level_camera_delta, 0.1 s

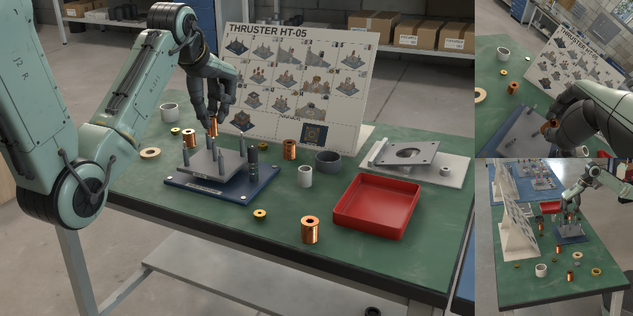R -78 417 968, 0 100 0, 50 0 86, 14, tips 20 38 148, 30 71 150, 8 72 150, -13 51 67. Base. Camera 565, -2 47 88, 100 5 0

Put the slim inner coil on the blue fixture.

R500502501502500501487t500509497i500496499m500495498r500500500 B500500500
